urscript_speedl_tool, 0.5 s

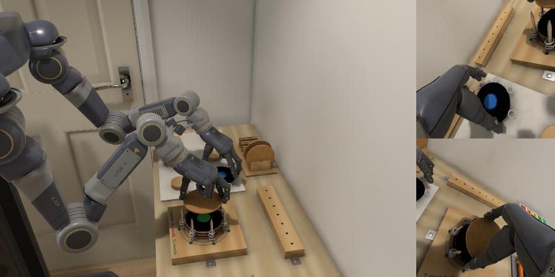R -27 582 697, -1 100 0, 100 1 -7, 93, tips 14 -8 124, 23 98 127, 6 101 126, -10 42 59, -21 41 53. L 20 645 907, 0 100 0, -90 0 44, 96, tips 15 12 123, 24 -106 124, 7 -106 125, -10 -41 66, -21 -40 59. Base. Camera 704, -1 50 86, 100 3 0

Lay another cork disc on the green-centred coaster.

speedl(in_tool([0.002, 0.001, 0.037, -0.02, 0.00, 0.00]), a=5) # right
rq_move(48) # right
set_thumb([0.000, 0.000, 0.000]) # right
set_index([0.000, 0.000, 0.000]) # right
set_middle([0.000, 0.000, 0.000]) # right
set_ring([0.000, 0.000, 0.000]) # right
set_little([0.000, 0.000, 0.000]) # right
speedl(in_tool([-0.002, 0.007, 0.017, 0.17, 0.00, 0.00]), a=5) # left
rq_move(0) # left
set_thumb([0.000, 0.000, 0.000]) # left
set_index([0.000, 0.000, 0.000]) # left
set_middle([0.000, 0.000, 0.000]) # left
set_ring([0.000, 0.000, 0.000]) # left
set_little([0.000, 0.000, 0.000]) # left
set_base([0.000, 0.000, 0.000])
